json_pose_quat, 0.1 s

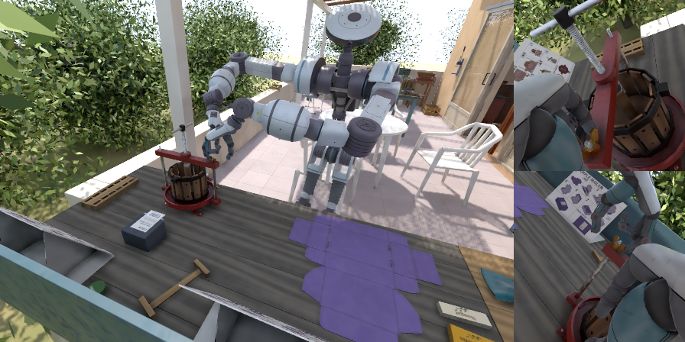R 548 -439 256, 14 11 -98, 77 61 18, 16, tips 22 32 153, 23 83 155, 9 54 93. L 696 -288 280, -1 -1 -100, -64 77 0, 43, tips 22 -15 149, 21 -102 150, 9 -55 93. Base. Camera 1373 371 743, -72 -48 -49, -57 82 4
{"right": {"position": [0.548, -0.439, 0.256], "rotation": [0.038, 0.432, 0.897, 0.081], "gripper": 0.016, "thumb": [0.022, 0.032, 0.153], "index": [0.023, 0.083, 0.155], "middle": [0.009, 0.054, 0.093]}, "left": {"position": [0.696, -0.288, 0.280], "rotation": [0.006, 0.339, -0.941, 0.002], "gripper": 0.043, "thumb": [0.022, -0.015, 0.149], "index": [0.021, -0.102, 0.150], "middle": [0.009, -0.055, 0.093]}, "base": [0.000, 0.000, 0.000]}

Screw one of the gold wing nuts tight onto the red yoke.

{"right": {"gripper": 0.017, "index": [0.023, 0.084, 0.155], "middle": [0.009, 0.055, 0.093]}, "left": {"position": [0.674, -0.280, 0.280], "rotation": [0.006, 0.338, -0.941, 0.003], "thumb": [0.022, -0.015, 0.148]}}
